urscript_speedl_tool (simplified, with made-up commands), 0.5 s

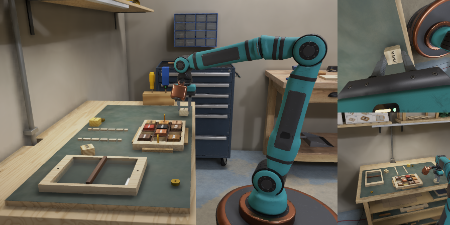R 74 409 1399, 0 100 0, 98 0 -19, 42. Base. Camera 466, 0 29 96, 100 1 0

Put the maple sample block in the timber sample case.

speedl(in_tool([-0.117, -0.012, -0.095, 0.00, 0.00, 0.91]), a=5)
rq_move(164)
set_base([0.000, 0.000, 0.000])
